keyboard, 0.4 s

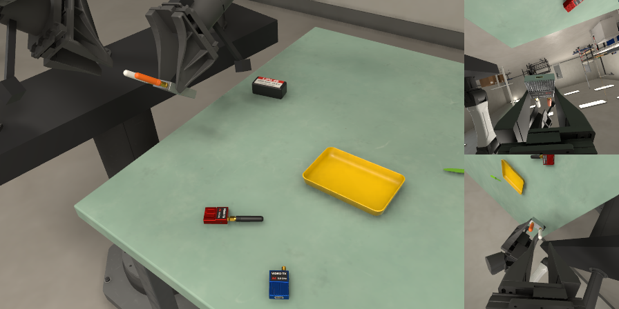R -224 310 572, 61 67 42, -79 56 26, 27. L -133 381 621, -60 36 -72, 70 -21 -68, 45. Camera 566, -6 66 75, 100 9 0

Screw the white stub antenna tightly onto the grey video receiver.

R> d23 f23 w11 k1 q4 l3 L> x10
